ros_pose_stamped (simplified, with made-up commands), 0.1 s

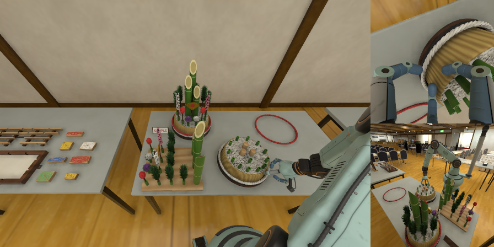R 295 -314 75, 33 25 -91, 77 49 41, 40, tips 0 -28 133, 25 14 133, -24 14 133. Base. Camera 49 197 817, 67 -11 -73, -16 -99 0
pose: {position: {x: 0.2946, y: -0.3137, z: 0.0750}, orientation: {x: 0.468, y: 0.858, z: 0.194, w: 0.086}}
gripper: {position: 0.0404}
thumb: {thumb_x: 0.0000, thumb_y: -0.0281, thumb_z: 0.1325}
index: {index_x: 0.0247, index_y: 0.0140, index_z: 0.1326}
middle: {middle_x: -0.0245, middle_y: 0.0138, middle_z: 0.1328}
base: {forward: 0.0000, left: 0.0000, turn_left: 0.000}

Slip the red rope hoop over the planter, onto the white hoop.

pose: {position: {x: 0.2935, y: -0.3145, z: 0.0770}, orientation: {x: 0.468, y: 0.858, z: 0.194, w: 0.086}}
gripper: {position: 0.0401}
thumb: {thumb_x: 0.0000, thumb_y: -0.0284, thumb_z: 0.1328}
index: {index_x: 0.0248, index_y: 0.0139, index_z: 0.1328}
middle: {middle_x: -0.0243, middle_y: 0.0139, middle_z: 0.1329}
